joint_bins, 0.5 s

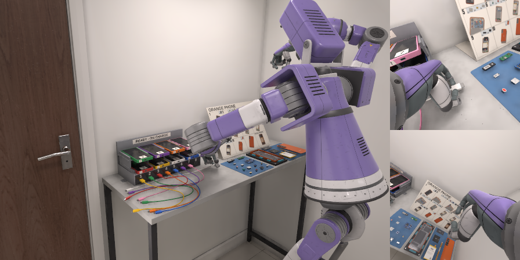R joints 17 126 27 114 112 -67 39, 400 -274 1332, 0 0 -100, 100 0 0, 11, tips 17 28 106, 17 66 108, 6 43 74, -10 40 66. L joints 70 44 -86 98 39 -38 68, 488 78 866, -8 -34 -94, -98 17 2, 4, tips 18 -33 106, 18 -60 108, 6 -44 64, -10 -41 57. Torso joints 505. Base. Camera -479 1000 1428, 74 -61 -27, -63 -77 1

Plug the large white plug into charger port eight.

129 128 128 128 128 127 128 31 128 128 128 128 128 128 128 128 128 128 128 128 110 121 150 150 74 65 210 0 128 128 128 128 128 128 128 127 128 128 127 128 128 128 128 128
